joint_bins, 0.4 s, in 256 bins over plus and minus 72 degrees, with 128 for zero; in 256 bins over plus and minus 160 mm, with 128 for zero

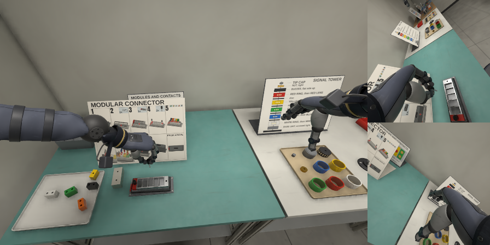R joints 19 123 -17 132 93 -43 41, 408 -364 337, 0 0 -100, 100 0 0, 96, tips 15 -12 123, 21 106 124, 4 106 125, -13 107 122, -28 104 102. L joints 114 40 -134 114 113 -20 -23, 462 89 172, 2 -2 -100, -26 96 -2, 5, tips 15 -37 124, 23 -57 125, 6 -57 125, -10 -42 56, -22 -42 51. Torso joints 737. Base. Head -6 43. Camera 133 -7 654, 73 -8 -68, -10 -99 0

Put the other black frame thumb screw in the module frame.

127 128 129 128 127 128 129 255 128 128 128 128 128 128 128 128 128 128 128 128 128 128 128 135 116 113 132 90 146 181 0 128 128 128 128 128 128 128 128 128 128 128 128 128 128 128 129 128 128 128 128 128
